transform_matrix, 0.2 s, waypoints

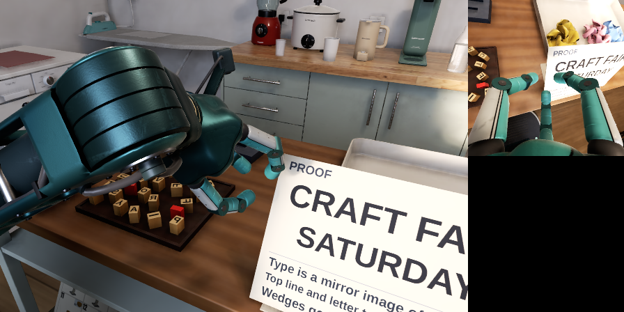R 340 -212 180, 66 -29 -69, -54 -83 -16, 32, tips 0 -24 153, 21 12 153, -21 12 153. Base. Camera 1 -355 406, 79 39 -47, 45 -89 2
matrix: 0.527 -0.537 0.658 0.340 -0.480 -0.828 -0.291 -0.212 0.701 -0.163 -0.694 0.180; gripper: 0.032; thumb: 0.000 -0.024 0.153; index: 0.021 0.012 0.153; middle: -0.021 0.012 0.153
base: 0.000 0.000 0.000

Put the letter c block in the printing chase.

matrix: 0.636 -0.468 0.614 0.386 -0.409 -0.879 -0.246 -0.166 0.655 -0.095 -0.750 0.185
